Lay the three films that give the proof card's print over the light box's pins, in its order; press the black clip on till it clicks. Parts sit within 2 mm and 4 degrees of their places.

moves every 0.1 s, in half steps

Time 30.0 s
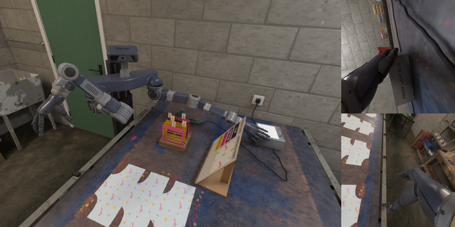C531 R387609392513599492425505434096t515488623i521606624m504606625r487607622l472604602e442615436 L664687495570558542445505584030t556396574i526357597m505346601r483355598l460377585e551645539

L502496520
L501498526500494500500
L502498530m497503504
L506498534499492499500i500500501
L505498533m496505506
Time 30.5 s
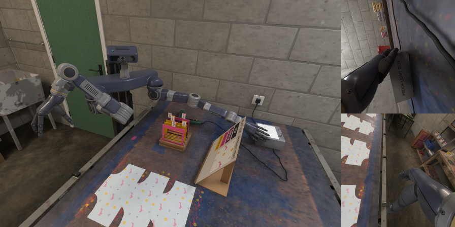C531 R386610392513599492425505434096t515488623i521606624m504606625r487607622l472604602e442615436 L665686497569557543444505583033t556396574i528356595m507341595r483355598l460377585e552644541

Lm495506507
Lm495507508
Li497504505m494507508
L507500532
L509502540501492501500i497505505m494507509
L510502547m494508509
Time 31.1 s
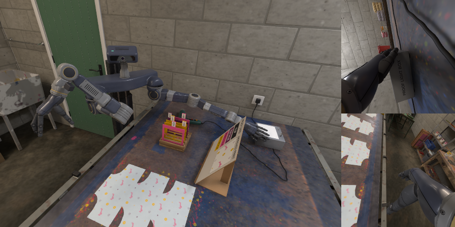C531 R386610391513599492425505434096t515488623i521606624m504606625r487607622l472604602e442615436 L665686498570557544445504583033t556396574i528355595m506342596r483355598l460377585e552644541

L512504553501490499500i496504505m494509511
L515506556501488499500m493511513
L516506560503486500500m493512514
L519508563i496505506
L519510561m492514515
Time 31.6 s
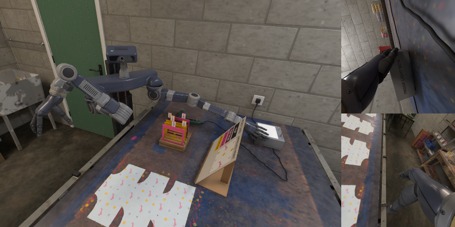C531 R385610391513599493425505434096t515488623i521606624m504606625r487607622l472604602e442615436 L665686500572554544446503584033t556396574i528355594m506341595r483355598l460377585e552645543

L518510556500484503500i496506507m492515516
Lm492516517
Li496506507m491516517
L514510552m491517518
L509510556m491518519
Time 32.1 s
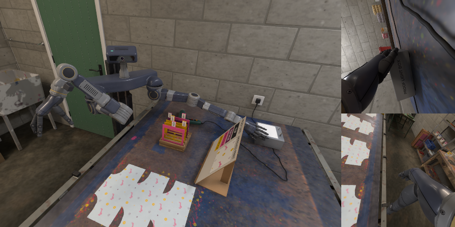C531 R386610391513599493425505434096t515488623i521606624m504606625r487607622l472604602e442615436 L665686501573553543447503585032t556396574i526356596m505342596r483355598l460377585e552645545

L502510560i497506507
L498510561m492520520
L495510561i499507507m493521522
L494508559i500506507m493522523
L492508558i500506507m494523523
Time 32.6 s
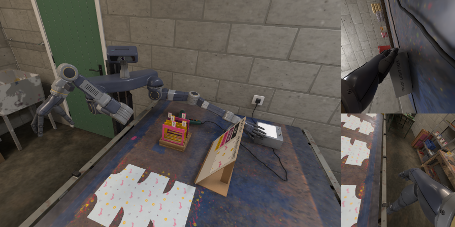C531 R386610391513599493425505434096t515488623i521606624m504606625r487607622l472604602e442615436 L662686503572554545445503584033t556396574i525356597m502340594r483355598l460377585e552644552

L492510555i500506507m495525525
L491510553i499505505m496527526
L494510553i499505505
L495510552i499503503m497528526e499500511
Li499505504m497529526e500496503
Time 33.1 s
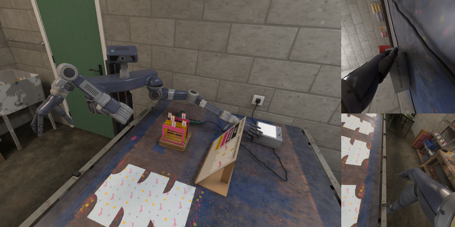C531 R386610391513599492425505434096t515488623i521606624m504606625r487607622l472604602e442615436 L657687506572554545445503584031t556396574i526358599m503342596r483355598l460377585e551645559

Lm497530526
Li499503503m496530526
Li499503503m497531526
L509506540i499503502m497531526
L510502529506488500500i500501501
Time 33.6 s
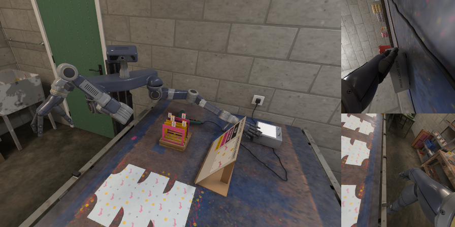C531 R386610391513599493425505434096t515488623i521606624m504606625r487607622l472604602e442615436 L657687506572554544446503584029t556396574i526360601m504344599r483355598l460377585e551644559

L510498515510492496500m497531525
L511496501513496494500i500499499
L515498490513496494500i500496496
L528500486510494496500m498525517
L540502488504490499500m498521513
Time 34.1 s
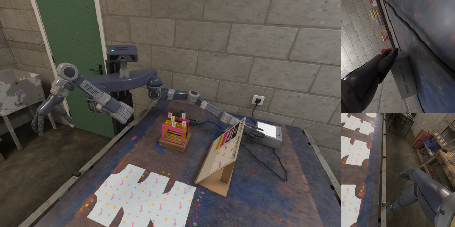C531 R386610392513599492425505434096t515488623i521606624m504606625r487607622l472604602e443615436 L659685500577545546449499586022t556396574i526358598m504360615r483355598l460377585e552644552

L541500501503486500500m497516509
L537502518501486501500m496511507
L532502539500484500500m495508505
L524502554500482500500m494507505
L514502557m492508506
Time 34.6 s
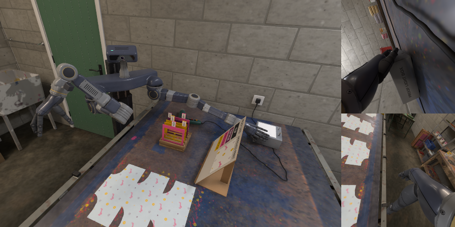C531 R386610391513599492425505434096t515488623i521606624m504606625r487607622l472604602e442615436 L666685499576545548447498585026t556396574i526357597m510354609r483355598l460377585e551645540

L506502558501484501500m492510508
L504502555m491510509
L500498554m490511510
L494496553
L492496555m489515515e501494526
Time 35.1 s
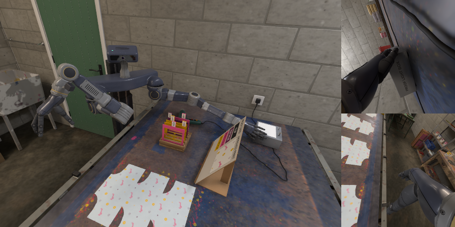C531 R387610391513599493425505434096t515488623i521606624m504606625r487607622l472604602e442615436 L664686504575544550446497584033t556396574i527355595m508342596r483355598l460377585e552645548

L495496555i500501502m488517517e502492520
L497496556497486500500i500502503m488518518
L497496556m488521521
L498498555i500502502m488523523
L503496548m489524523
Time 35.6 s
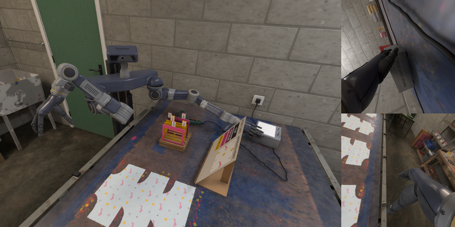C531 R386610392513599492425505434096t515488623i521606624m504606625r487607622l472604602e442615436 L661686509575545549446497584034t556396574i528355595m505340594r483355598l460377585e551643556

Li499502502m489525524
Li499503504m489526525
Li499503504m489528525
Li499503503m489528525
L510498539
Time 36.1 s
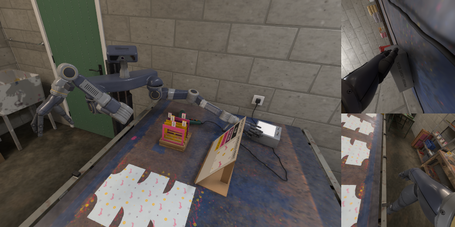C531 R386610391513599492425505434096t515488623i521606624m504606625r487607622l472604602e442615436 L660685509575544549447497585031t556396574i527358598m505343597r483355598l460377585e551643558

L509498546m489527523
L505498551m489528523
L504498555i499501501
L501496552m490529524
L499494533497486500500i499500500
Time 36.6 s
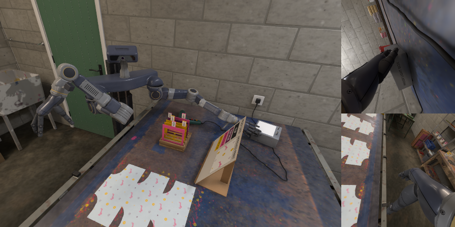C531 R386610391513599493425505434096t515488623i521606624m504606625r487607622l472604602e442615436 L658685512575544549447497585030t556396574i526359599m504344598r483355598l460377585e550643562

L498492507497490500500i500499499m491530525
L495488486497494500500i501498498m491530524
L494484478496494501500
L494470487487490503500m494525516
L494454500478488506500m495518510e504482496
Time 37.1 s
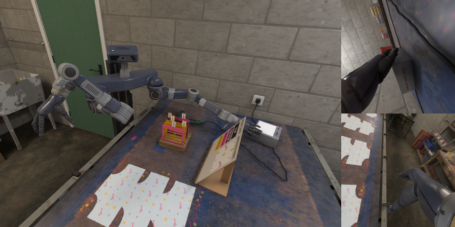C531 R387609392513599492425505434096t515488623i521606624m504606625r487607622l472604602e443615436 L656682506575548546447500585021t556396574i527357597m500364618r483355598l460377585e551642560

L498448510476486506500m495511506e501476504
L494454502476488506500m504486492
L493462498480492504500m506478486
L494470500484494503500m507480486
L496482501m505488489
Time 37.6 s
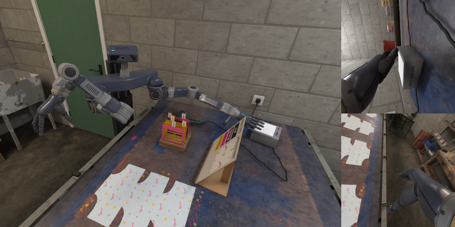C531 R387609392513599492425505434096t515488623i521606624m504606625r487607622l472604602e443615436 L655671506568560542439514578025t556396574i527357597m502355610r483355598l460377585e551637563

Lm503492492
Lm502493493
L497498500
hold
Lt502501501i501499499
Lt507505502i504498498m500499498r499499499l499500500
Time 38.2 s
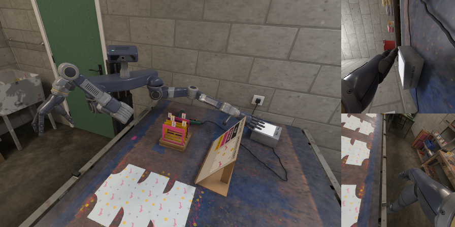C531 R387609392513599492425505434096t515488623i521606624m504606625r487607622l472604602e442615436 L655671506568560542439514578030t556396574i527357597m504346602r483355598l460377585e551637562

Lt510509507i506498497m501498497r497498498l497500499
Lt507510509i506498497m501497496r495498497l493500498
Lt507509507m501497497r496498497l492499497
Lt504506504r497499498
Lt503503501
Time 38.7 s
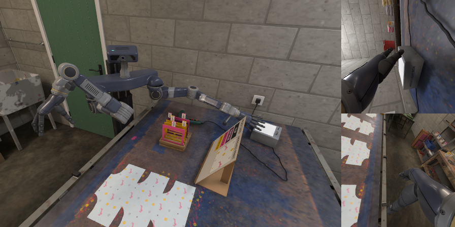C531 R387609392513599492425505434096t515488623i521606624m504606625r487607622l472604602e442615436 L655671506568560542439514578045t567408584i534354593m505343597r478354596l452376582e551637562

Lt502503501l499500500
L497498500499500501500t502503501i500501501r500499498
L497500500490498504500t501503502
L496504501481494506500r500498497
L496508501475492508500m500501501r500498497l500501501
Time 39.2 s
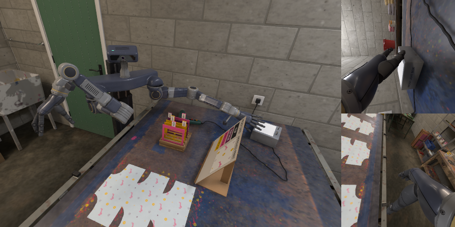C531 R387609392513599492425505434096t515488623i521606624m504606625r487607622l472604602e442615436 L655672506566564540438517577048t569412585i534355594m506343598r477355598l451376582e551638563

L497506500471492510500t500500501i500501502m500501500r500497496l499500500
L496506498471490510500t499499500i500502503m500501501r500498497l500501500
L496506498471490510500t497498500i500503504m500503503r500499498l500501501
L495504497470492511500t496497499i500503504m500506507r499500500l501502502
L495504497470490511500t496497499i500502502m500505506r500499499l501503505e499508501
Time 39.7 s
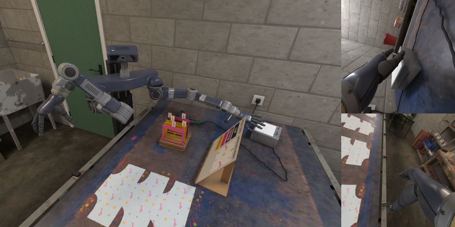C531 R387609392513599492425505434096t515488623i521606624m504606625r487607622l472604602e442615436 L654675505555580523429531563044t567411586i534357598m505347602r478356599l451378583e550643564

L495504494470490511500t502502501i500499499m500499499l500501501
L496500493470492508500m500497498r500500499l500500501
L496500493470492508500i500498497
L495498491470490511500i500500499r500501501
L495498491470490511500t500500499i500499498m500502502r500502503l500498498
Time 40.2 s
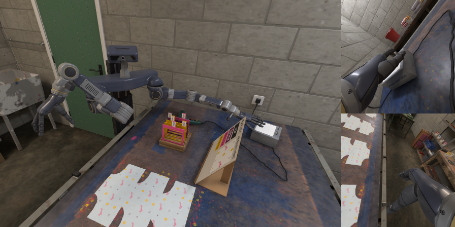C531 R387609392513599492425505434096t515488623i521606624m504606625r487607622l472604602e442615436 L653677502546589503420540545046t569412587i534358598m505346602r477356597l451379585e549646564

L495498491470492511500t497498499i500503503m500503504r501504505l500500499
L498496491470490511500t495496498i499505506m500504504r501505505
L498494491471490510500t494496498i499505506
L496492490471492510500t495496498i499505505m500503502r500503503l500499499e497508497
L498490491468490509500t504503501i501497497m500498498r499497497l500500499e499506499
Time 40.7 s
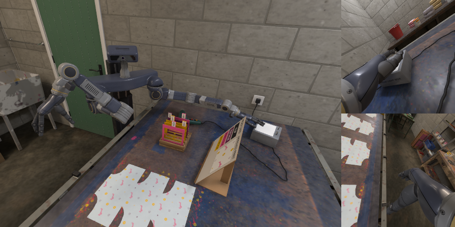C531 R387609392513599492425505434096t515488623i521606624m504606625r487607622l472604602e442615436 L653676498538590480413542525036t563408584i533362603m505351607r478361603l452380588e549649564

L498488491468490509500l500499499
L498490491471492510500t506504502i501497497m500498499l500501501
L499488493471492510500r500499499
L499488493470490511500m500501501
L499486493470490511500t499500500m500500499r500501501l500500499
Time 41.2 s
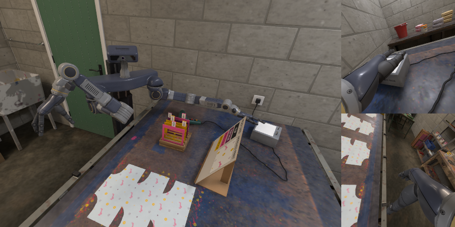C531 R387609392513599492425505434096t515488623i521606624m504606625r487607622l472604602e442615436 L653674495532584457407538505043t569412586i534360600m505349605r478358600l452381588e548652563

L501484492470492511500t497498499i499503503m500501501r501503503l500501501
L500482494471492510500t496497499i499505504m500505505r501505505l501503503
L502482496470490508500t494496498i499504504m500506506l501504504
L503482497468490509500t502502501i500499499m500501501r500499499l500501501
L504480499470490511500t504503501i500498498m500499498r500498498
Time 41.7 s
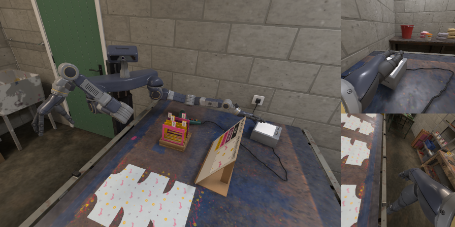C531 R387609392513599492425505434096t515488623i521606624m504606625r487607622l472604602e442615436 L654669492529571436405527487035t564409585i533364604m505354610r478362605l453384591e548655562

L504478499470490511500e500500494
L504478499471490510500i500500501m501500500r500501500l500501500e500500494
L504478502471492510500i500500501m500500501r500501501l500501501e500502494
L504480502471492510500i500501501
L505482503477492507500
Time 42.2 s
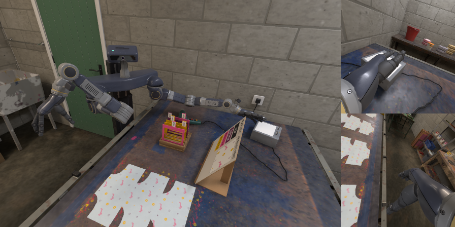C531 R387609392513599492425505434096t515488623i521606624m504606625r487607622l472604602e442615436 L656663492529553421405512472040t569412586i533363604m506352608r478361604l452383590e548656561

L501486501483494505500i500499498
L499492501
hold
L497496500
hold
B500501501
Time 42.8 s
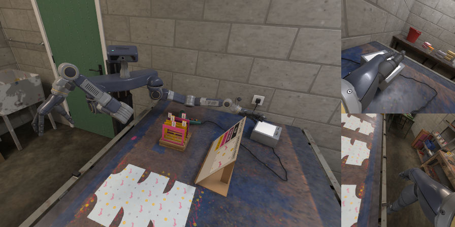C531 R387609392513599492425505434096t515488623i521606624m504606625r487607622l472604602e442615436 L657661492530548418405507469039t569412586i533365606m506352609r478361604l452384591e548657561

B497509509
B492521522
L504502510499500501500 B489530531
L506504516 B490529529
B494518518
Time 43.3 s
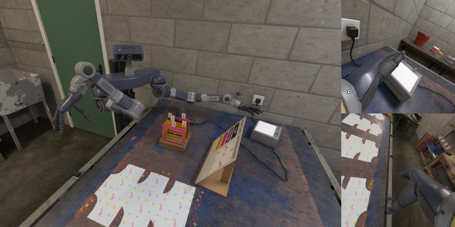C531 R403609398513599493430505429096t515488623i521606624m504606625r487607622l472604602e457615448 L665661517536548420408507462039t569412586i533365605m506352609r478361604l452384591e552656580

hold
hold
hold
hold
L505506514
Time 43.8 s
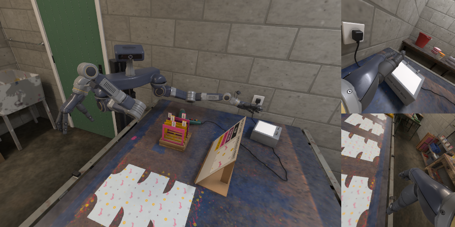C531 R406610399514599494431505428096t515488623i521606624m504606625r487607622l472604602e458615449 L667660522537548421408508461039t569412586i533364605m506352609r478361604l452384591e552656582

hold
hold
hold
hold
hold
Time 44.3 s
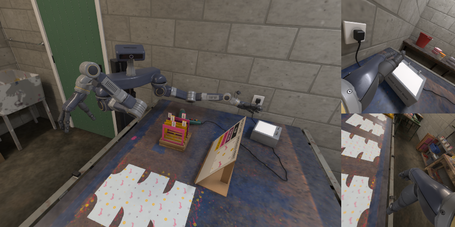C531 R407610400513599494431505428096t515488623i521606624m504606625r487607622l472604602e459615449 L667661523538548421408507461039t569412586i533364605m506352609r478361604l452384591e552657582

R498504504 L497504503
R499516501e501518501 L497514503e500516497
R497526500e500528500 L497524500e502526496
R496524498e499526499 L497522500e503524497
R497512500 L497508500e503512497
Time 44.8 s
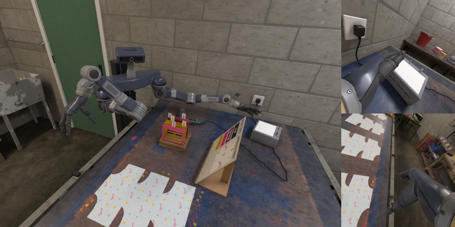C531 R407614400513599493431504428096t515488623i521606624m504606625r487607622l472604602e459620449 L667666524537548421408507461039t569412586i533364605m506352609r478361604l452384591e552661582

R496502501
hold
hold
hold
hold
Le501490504
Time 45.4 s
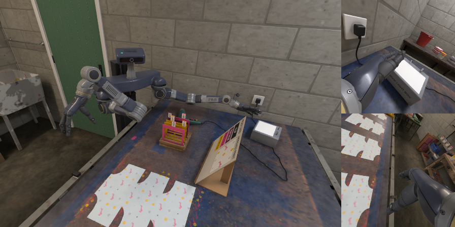C531 R407614400513599493431505428096t515488623i521606624m504606625r487607622l472604602e459620449 L667666524538548421408507461039t569412586i533364605m506352609r478361604l452384591e552662582

L497496500e503476513
Le503470516
Le506468513
Le503468513
Le504468510
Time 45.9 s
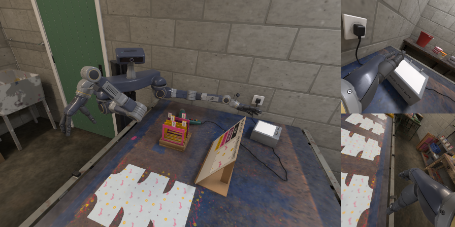C531 R407614400513599493431505428096t515488623i521606624m504606625r487607622l472604602e459620449 L668666524538548421408507461039t569412586i533364605m506352609r478361604l452384591e553654587

hold
hold
hold
L504500502496496501500i501496496m500501500r500503503l501502502
L514502504493492504500i500502501m500503502r500505504l501504503
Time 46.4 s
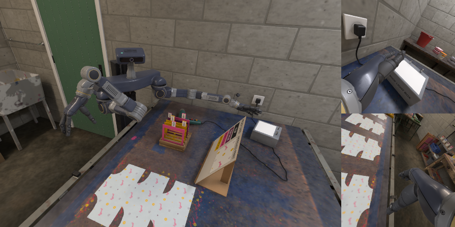C531 R407614400513599493431505428096t515488623i521606624m504606625r487607622l472604602e459620449 L668666524538547420409506460039t569412586i533364605m506353609r478362604l452384591e553652587

L520500504491490505500i500505503m500504503r500505504l501504503
L521498503490490504500i499508506m500506505r501505504l501504503
L520500504490490504500m500507505r501505504l501504503
L520500504490490504500i499508506m500507505r501508505l502508506
L521498505491490502500i499507505m500509506r501508505
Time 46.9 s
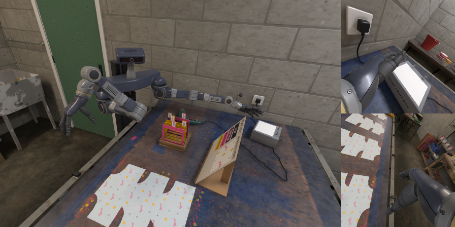C531 R407614400513599493431505428096t515488623i521606624m504606625r487607622l472604602e459620449 L675667525544541420413498451031t569412586i532372610m506362615r479371611l454391597e556651580

L521500505493490504500t499499500i500502501m500504503r500502502l501502502
L518504503493492504500t498498499i499504502m500508505r501507504l501503502
L514508501493492504500t495497499i499506503m500509505r501509505l502504502
L510516499494492502500t496497499i498510505m500512507r501512506l502507503
L504520496496496501500t495497499i499510505m500513506r501511505l502506503
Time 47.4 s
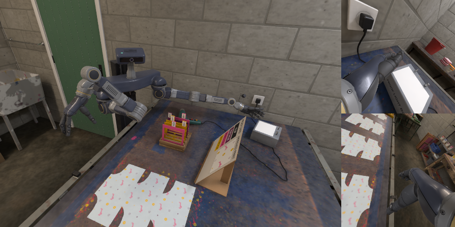C531 R407614400513599493431505428096t515488623i521606624m504606625r487607622l472604602e459620449 L681669526549537421417491445017t565410585i530381616m505374623r481383618l457399601e557651571

L498522494t496497498i499511504m500512505r501511504l502507503
L495520494500498500500t496498499i499510504m500511503r501510503l502508503
L495518494t497498499i499510503m500511503r501510502l502507502
L493518493t498499499i498509502m500510502r501509502l502507502
L493518493i499509502m500511502r502510502l502507502
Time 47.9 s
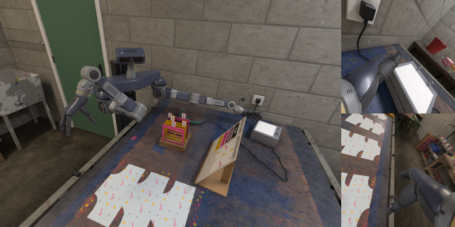C531 R407614400513599493431505428096t515488623i521606624m504606625r487607622l472604602e459620449 L681676524550537421418491444000t560406584i529397622m505392629r482396623l460410605e557653567

L493518493i499507501m500509501r501511502
L492512491i499511501m500513502r501513502l502508501
Li498511501m500513501r500513502l502507501
Li498511501m499513501r500513502l502507501
Li498511500m499513501r500513501l502507500
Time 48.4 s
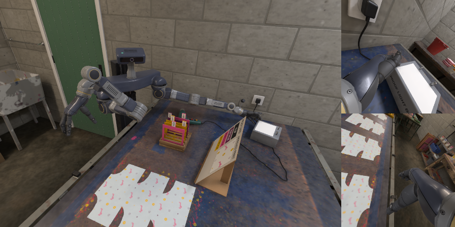C531 R407614400513599493431504427096t515488623i521606624m504606625r487607622l472604602e459620449 L681678525551537422418492443000t559406583i526412624m506397630r484401624l463421607e557654566

Li499509499m499513501l502507500
Li499509499m499513501r500513501l502506500
Li499509499r500513501l503507500
Li499509498r500513501l502506499
Li499508498m499513501l502506499
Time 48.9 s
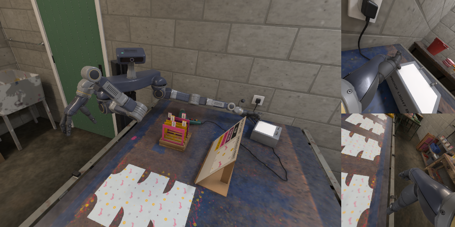C531 R407614400513599493431504427096t515488623i521606624m504606625r487607622l472604602e458620449 L682678525551537422418492443000t559406583i524427622m506398630r484402624l466431607e557654566

Li499507498r500514501l501505499
Li499507498l502506499
Li499507498l502505499
Li499506497l502505498
Li499506497l501504498
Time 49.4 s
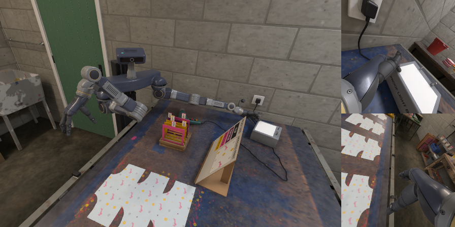C531 R407614400513599493431504428096t515488623i521606624m504606625r487607622l472604602e458620449 L682678525551537422418492443000t559406583i523438619m506399630r484402624l468439605e557654566

Li499505497l501504498
Li500506497l501505498
Li500505497m500513501l501505498
Ll501505498
Li500501500l500505498
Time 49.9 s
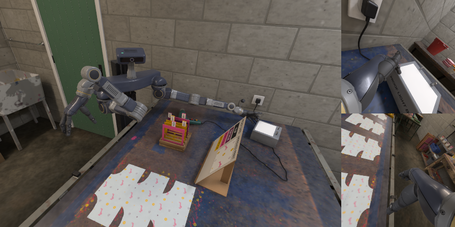C531 R407614400513599493431504428096t515488623i521606624m504606625r487607622l472604602e458620449 L682678525551537422418492443000t559406583i522446614m506399630r484402624l470446602e557654566

Ll501504498
Ll501504498
hold
hold
hold
hold
Lm499512501
hold
hold
hold
hold
hold
hold
hold
hold
hold
hold
hold
hold
hold
hold
hold
hold
hold
hold
Lm500512501
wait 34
Lr499514501
hold
hold
Lr500514501
hold
hold
hold
Lm499512501
hold
hold
hold
hold
hold
hold
hold
hold
hold
hold
hold
hold
hold
hold
hold
hold
hold
hold
hold
hold
hold
hold
hold
hold
hold
Lm499511501
hold
hold
hold
hold
hold
hold
hold
Lr500515501
hold
hold
hold
hold
hold
hold
hold
hold
L487500479t502500500i500497502m500509501r500512501l499497502
L486498475497504503500t505502501i503476508m500496500r499499500l494480507
